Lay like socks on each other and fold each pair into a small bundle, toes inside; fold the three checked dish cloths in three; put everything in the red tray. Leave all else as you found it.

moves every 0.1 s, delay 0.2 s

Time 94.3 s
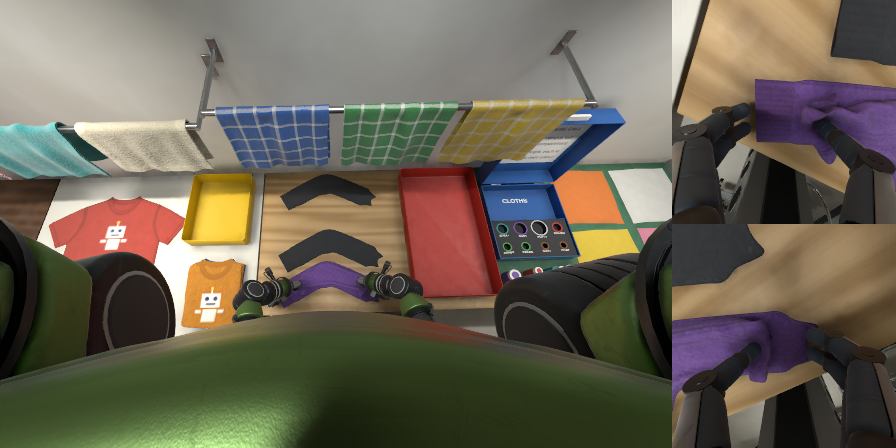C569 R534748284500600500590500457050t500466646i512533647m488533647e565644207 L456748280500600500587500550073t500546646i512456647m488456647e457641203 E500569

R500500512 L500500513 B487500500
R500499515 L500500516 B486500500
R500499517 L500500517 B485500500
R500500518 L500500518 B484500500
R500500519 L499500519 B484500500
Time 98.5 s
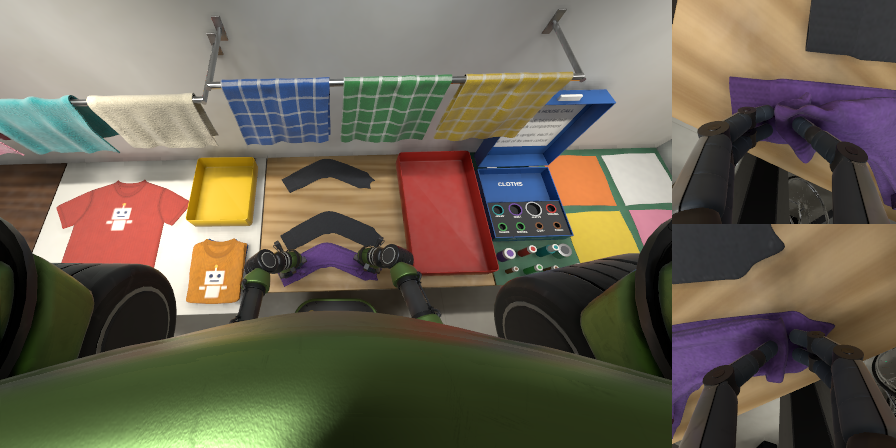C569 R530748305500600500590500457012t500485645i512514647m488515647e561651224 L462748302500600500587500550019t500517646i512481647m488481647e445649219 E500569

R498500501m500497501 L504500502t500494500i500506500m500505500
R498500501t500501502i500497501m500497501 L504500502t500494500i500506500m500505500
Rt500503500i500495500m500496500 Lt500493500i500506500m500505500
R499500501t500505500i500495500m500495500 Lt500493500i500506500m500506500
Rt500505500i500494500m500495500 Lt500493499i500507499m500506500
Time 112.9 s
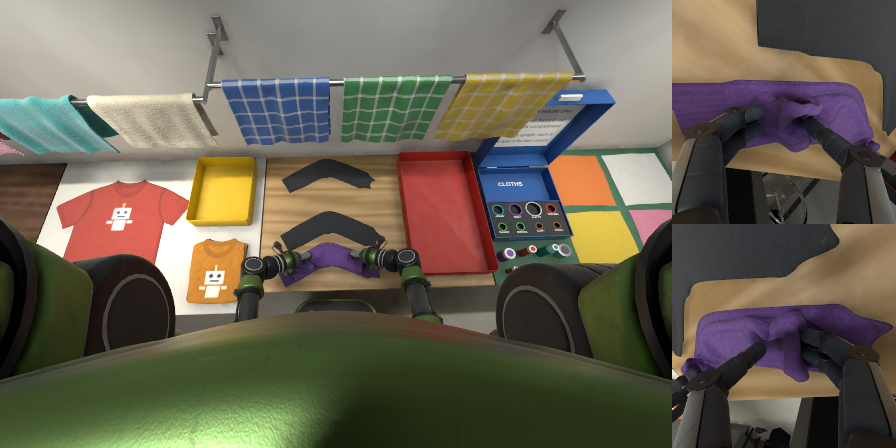C569 R524747309468594513587534464038t500472645i512527646m488527647e556651226 L469747307529594516582466547044t500531646i512470646m488470646e451649221 E500569

Ri500504500
Rm500502500
Ri500504501
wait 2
R501500499 L499500499
R503500499 L496500498
R506500498 L493500497
R507500498 L492500496
R508500498i500503501 L491500495
R508500499m500502500 L491501495
R508500499 L491501495
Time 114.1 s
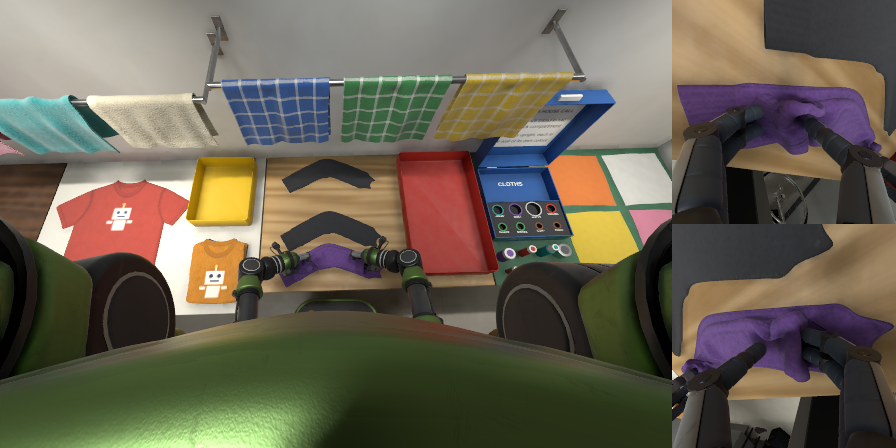C569 R525747309468594513587535464039t500472645i512528646m488528646e555651225 L468747306529594517582466547044t500531646i512470646m488470646e453649221 E500569

R508500499m500502501 L491501496
R508500499 L491500495i500499501m500500501
R508500498 L491500495
R508500498 L491500495
R508500498 L491501496
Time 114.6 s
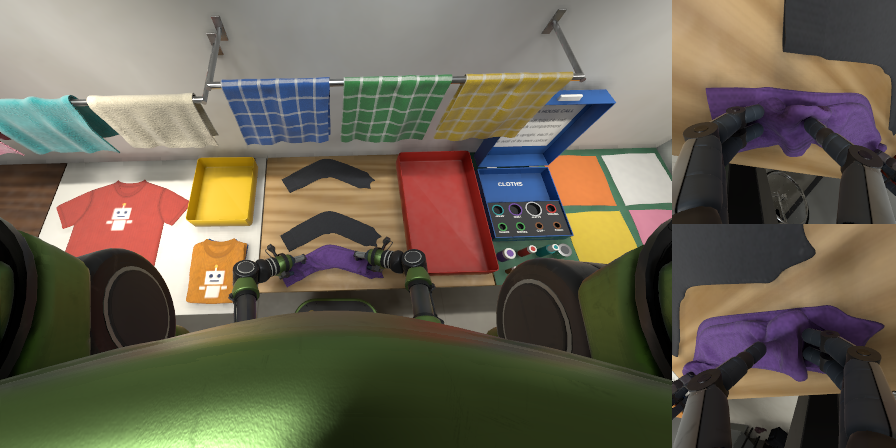C569 R528747308468594513587535464040t500472645i512528647m488528647e554651225 L464747304530594517582466547044t500531646i512470646m488470646e456649222 E500569

R508500499m500501500 L491500495m500498501
R508500499 L491500495i500498501
R507500499 L492500496i500497501
L494501497i500497500m500497500
hold
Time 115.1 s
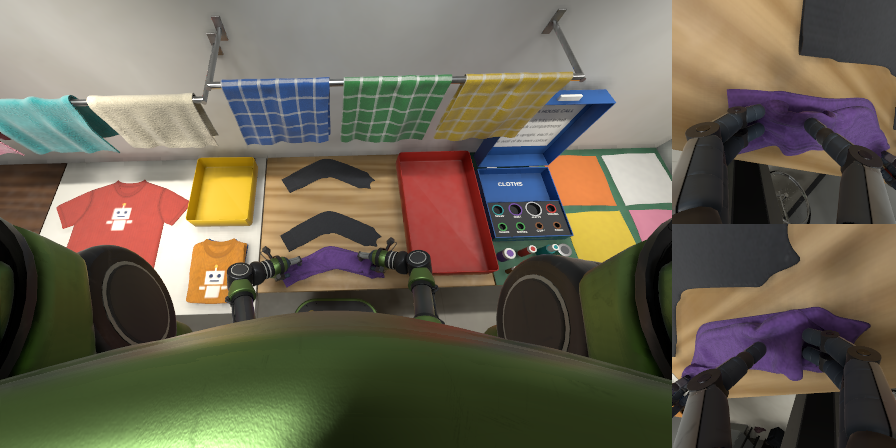C569 R532747308468594513587535464039t500472645i512528647m488528647e552651225 L460747302529594517582466547043t500531646i512471647m488471647e459649222 E500569

hold
L500500500i500496500m500496500
Ri500502500
R500498500 L500498500
R500492500 L500492500i500497501
R501486499500499499500t500498500i500503500m500502499 L500487500t500501500i500496501m500496500
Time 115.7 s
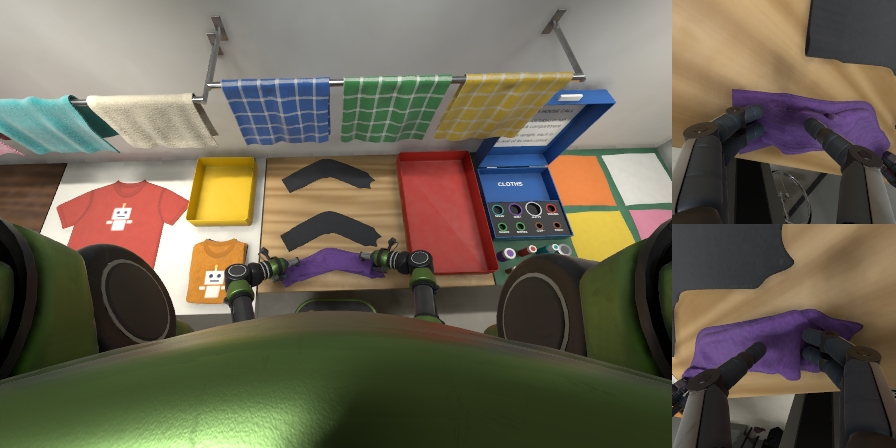C569 R533747308468594513587535464039t500472645i512528647m488528647e551651225 L458747302529594517582466547045t500531646i512470646m488470646e460649223 E500569

R502486499499497494500i500502500 L500488499500501501500i500498500m500498500
R503489499498495491500i500500499m500501500 L500493499i500501500m500501500
Ri500499500 L500497499
Li500502500
R500499500499499499500m500499500
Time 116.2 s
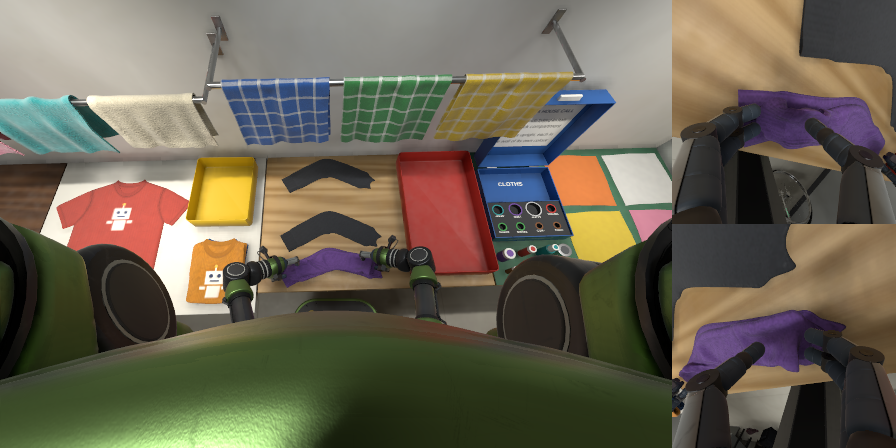C569 R534742308474596511590528467043t500470645i512530646m488530646e552650223 L458743302529594516582467546048t500532646i512467647m488467647e461648221 E500569

hold
hold
hold
R501500498499498497500t500498500i500501500m500502500 L501500512
R501501497498496495500t500497500i500502500 L503500522499500501500t500501500
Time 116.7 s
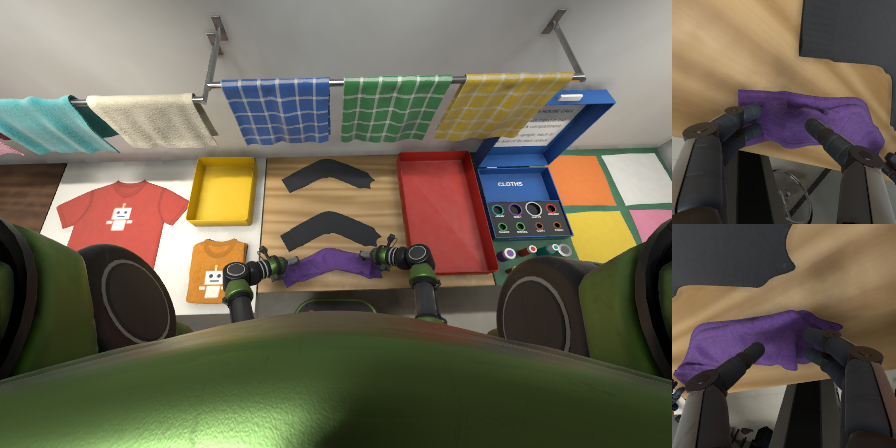C569 R534742307476597509591526468043t500470645i512530647m488530647e552650223 L458743301529594516582467546047t500532646i512468647m488468647e461648221 E500569

R500501498497495493500 L505499521498502504500
R499501498497496493500i500502500m500502500 L507499510496503508500i500499500m500499500
R499501499498496492500 L507499501494504511500t500501500
R499501498498496492500t500499500i500502500m500502500 L508500497494504512500t500501500
R499501498498496492500 L508499497494504512500
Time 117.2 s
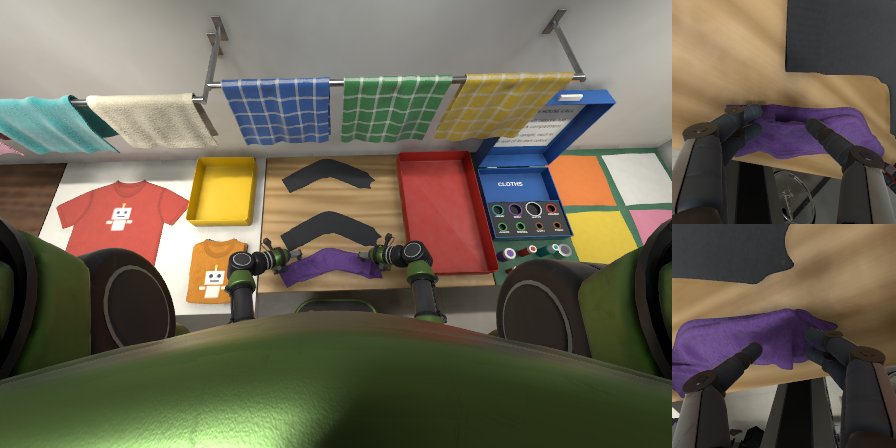C569 R534743307483598505594518472047t500467645i512532647m488532647e554650223 L460743307523596512585474545048t500533646i512468647m488468647e455650222 E500569

R500501498498496493500t500498500 L508499496494504512500t500502500i500499500m500499500
R500502498498496493500i500501500m500501500 L507500493495504511500
R499502499498496493500i500502500m500501500 L505502489495504509500i500498500m500498500
R499503499499496492500 L503503485496503508500
R499503499499496493500i500501500m500501500 L502503485497503508500
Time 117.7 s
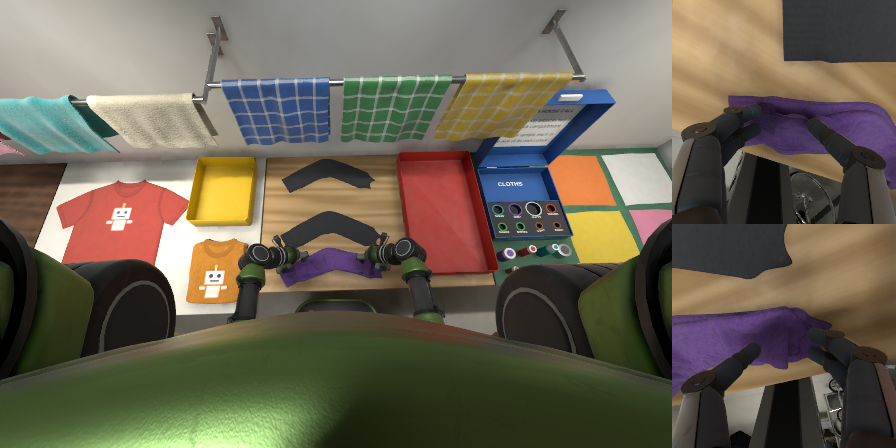C569 R534743306494600501597506478050t500465645i512533647m488533647e557651224 L463743305506600503591493541051t500535646i512467647m488467647e448649220 E500569

R500505499499497495500 L501504489498502506500
R500507499 L501507494
R500510499 L500509498
R500510499 L500509500
L500506500
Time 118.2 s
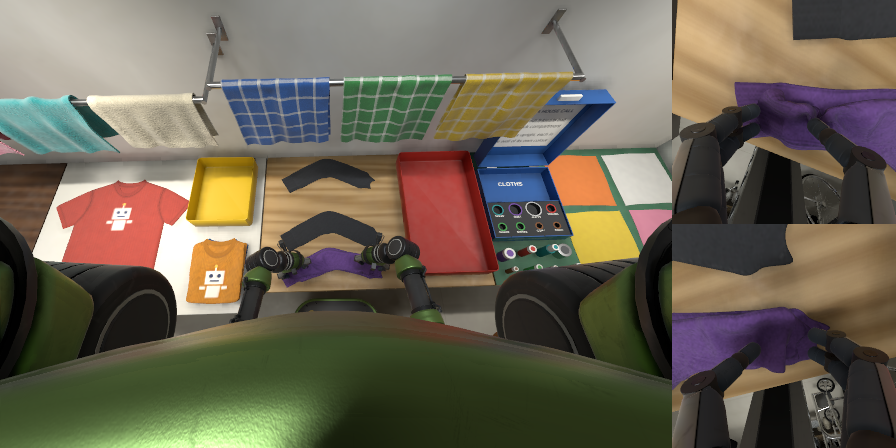C569 R534746306502600500598498482052t500465645i512534647m488534647e559651226 L463746301497600499592503538052t500535646i512466647m488466647e444649219 E500569

R500503500 L500503500
hold
hold
hold
hold
R500501499 L500502500
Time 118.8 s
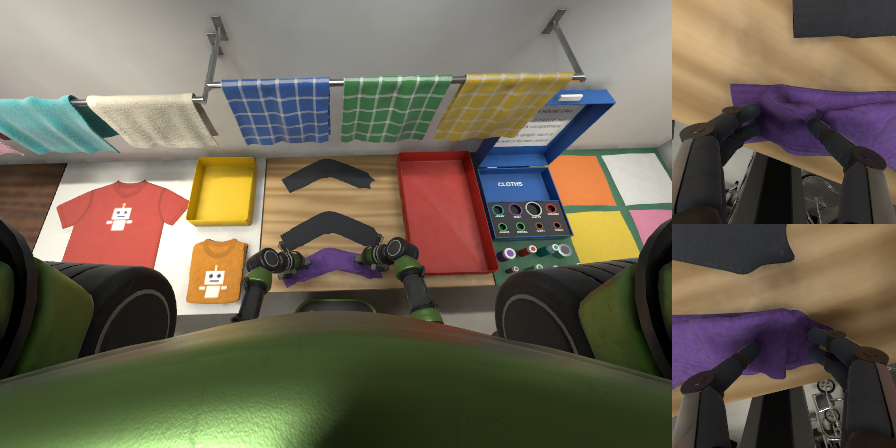C569 R534748306502600499598498482052t500465645i512534647m488534647e559651227 L463748301497600499592503538052t500535646i512466647m488466647e444649220 E500569

R500502499 L500503500
R500503499 L500503500
R500503500 L500503500
L500503499t500501500
R500502500 L500503499
R500502500
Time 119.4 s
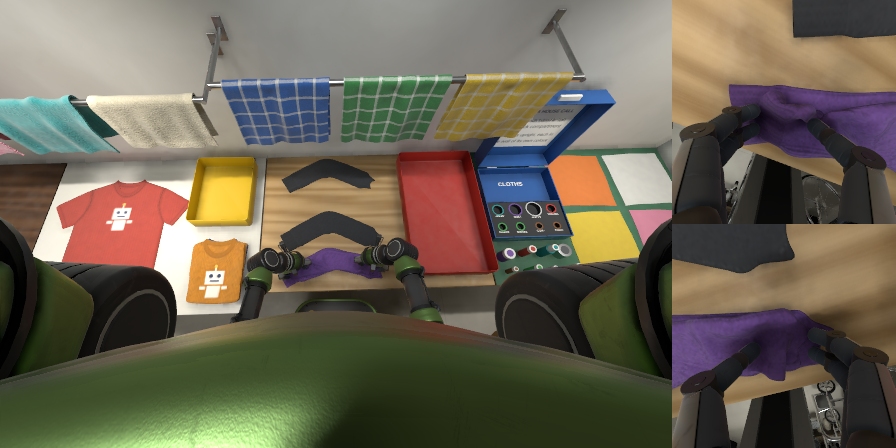C569 R534749306502600499598498482052t500465645i512534647m488534647e559651227 L463749301498600499592503538052t500535645i512466647m488466647e444649220 E500569

R500502500t500499501 Lt500502500
hold
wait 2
R500502499t500503500i500498500m500498500 L500502500t500497500i500503499m500502499
R499502500t500509498i500493499m500494499 L501502500t500491499i500508499m500507499
R498502500t500515496i500488498m500489498 Lt500484497i500513498m500513498
